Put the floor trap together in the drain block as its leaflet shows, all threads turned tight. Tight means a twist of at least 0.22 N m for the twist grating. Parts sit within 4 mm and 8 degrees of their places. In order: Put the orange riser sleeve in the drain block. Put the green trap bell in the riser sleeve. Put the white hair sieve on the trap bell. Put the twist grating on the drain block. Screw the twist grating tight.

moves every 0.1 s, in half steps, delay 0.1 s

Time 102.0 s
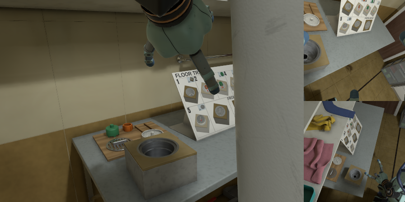C514 R518503347531544584595490470142t500418647i571541647m429541647e565419298

hold
B501499501
B504495502
B508490505
B512485508
B516480510
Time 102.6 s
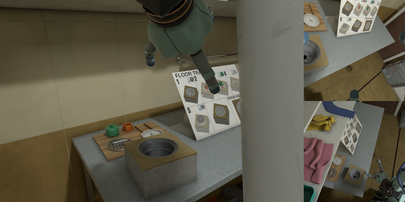C514 R520503350530544584595490471142t500418647i571541647m429541647e568419303

B520476511
B523473513
B525471515
B527468517
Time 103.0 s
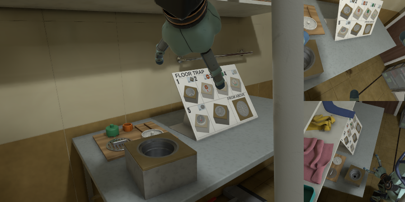C514 R525503360527544586596490474142t500418647i571541647m429541647e575419316

B528466518
B530464518
B530464518
B530465518
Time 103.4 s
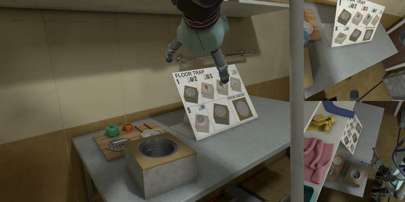C514 R533503375523544587597490480142t500418647i571541647m429541647e585419334

B529465518
B528466517
B527468517
B524471515
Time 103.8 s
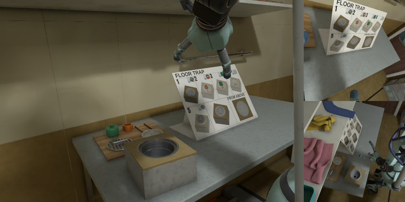C514 R539503391518544588598490485142t500418647i571541647m429541647e593419351

B522474513
B519478511
B515482509
B511486507
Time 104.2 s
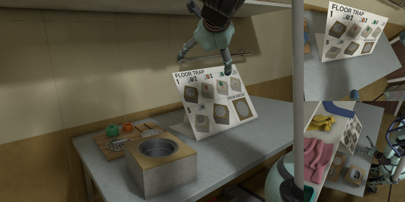C514 R543503402514544588599490489142t500418647i571541647m429541647e598419363

B507491505
hold
hold
hold
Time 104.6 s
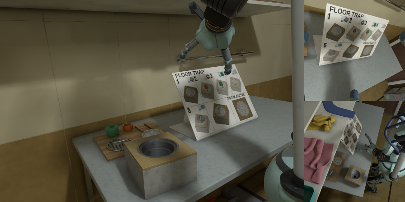C514 R544503405513544589599490490142t500418647i571541647m429541647e600419366

hold
hold
hold
hold
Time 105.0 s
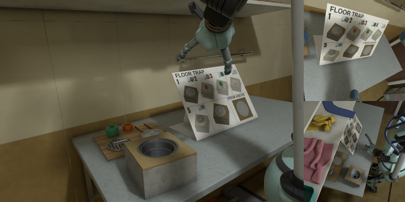C514 R544503405513544589599490490142t500418647i571541647m429541647e600419366

hold
R501510498e500510500
R501526498e501528502
R501540498e503544503
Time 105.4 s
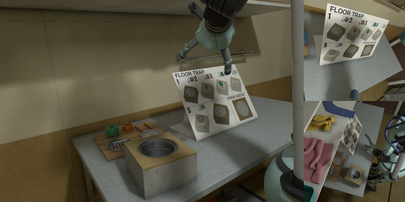C514 R544505405513544589599490490142t500418647i571541647m429541647e599422366

R502544499500500500500e505548503
R500538500e505546503
R497530503e508542502
R497514503e506524502
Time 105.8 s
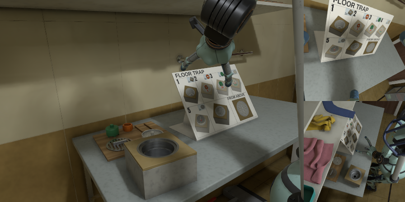C514 R544514404513545588599490490142t500418647i571541647m429541647e600432367

hold
hold
hold
hold
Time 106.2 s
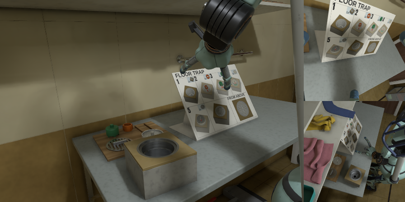C514 R544515405513544589599490490142t500418647i571541647m429541647e601433367

R498504501500504508500t500503500i497498500m503498500
R492508506497508520500t500512500i490494500m510494500
R480512511491512535500i490494500m510494500
R473516517487520550500t500510499i491495499m509495499
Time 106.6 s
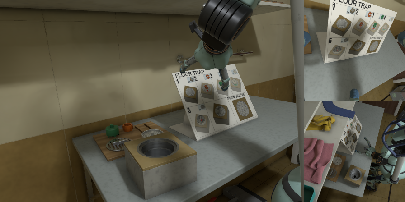C514 R542516405512547587599500486131t500426647i564537647m436537647e601433367

R468520520485528562500t500506500i491495500m509495500
R463522523483534570500t500505500i490495500m510495500
R460522525480538573500t500505500i490494500m510494500
R463522523478542573500t500507500i490494500m510494500
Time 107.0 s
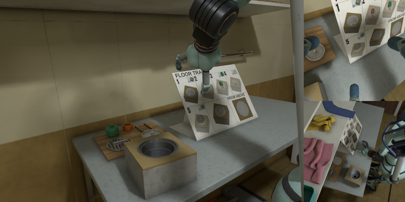C514 R535521410505562579582542462108t500435647i552530647m448530647e602432365

R463522523479546571500t500508500i490494500m510494500
R461522523477548569500t500508500i490494500m510494500
R461520523476552566500t500508500i490494500m510494500
R463520523475556564500t500509500i490494500m510494500
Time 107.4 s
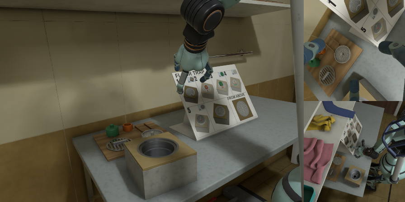C514 R526526415496574567533565431083t500445647i540523647m460523647e600432363

R463520523475560562500t500509500i489494500m511494500
R463518523476562560500t500511500i489494500m511494500
R463518523474564559500t500512500i489494500m511494500
R465518524472566557500t500512500i489494500m511494500
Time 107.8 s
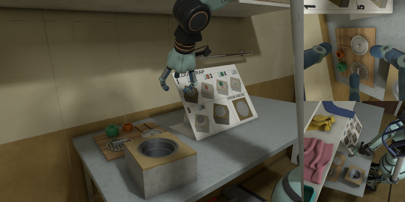C514 R517531420488582556468550419056t500457647i528516647m472516647e594432364

R465518524473568555500t500512500i489494500m511494500
R464518526471570552500t500513500i495497500m505497500
R464518526470572550500t500513500i495497500m505497500
R464518526471572548500t500512500
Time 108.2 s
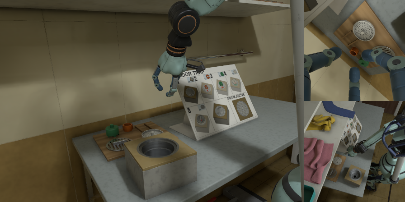C514 R509535425480587546417511445029t500473647i518510647m482510647e587433367

R466518526473572547500t500505498i489494496m511494496
R468518527471574546500t500504499i499499499m501499499
R469518525470574544500t500502500
R468518527468576541500
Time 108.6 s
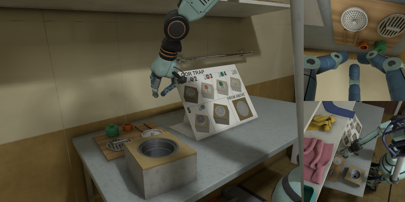C514 R501539430474588539404472499015t500482646i512507645m488507645e580435372

R468518527469576539500
R469518529471576540500
R469518529469578539500
R469518529469578537500
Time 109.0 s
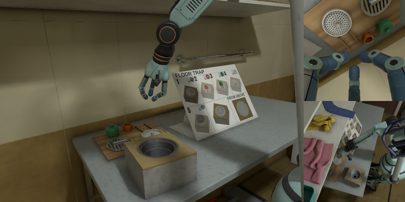C514 R494543436469588535434453559018t500483646i515508646m485508646e573438377

R470520527470576535500
R469520529467578537500
R471520530468578535500
R474520528468578535500
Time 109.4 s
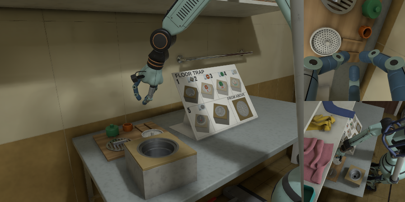C514 R487547443465588533493462592018t500483646i515508646m485508646e566442383

R474520528468578535500
R473518530466580534500
R473520530466578532500
R474520528467576530500
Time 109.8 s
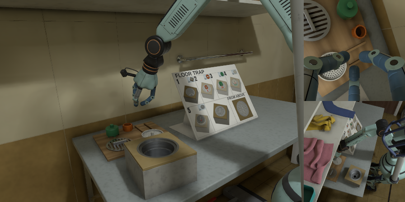C514 R481552449463587532555492583018t500483646i515508646m485508646e561447388

R477518525470570527500
R482514520475558522500
R488510515483542518500
R492506508491526512500
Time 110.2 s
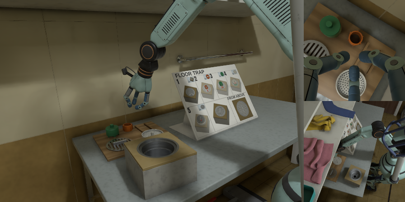C514 R476555454462587532586520547018t500483646i515508646m485508646e557451392

R497502503497512505500
hold
R500500500
hold
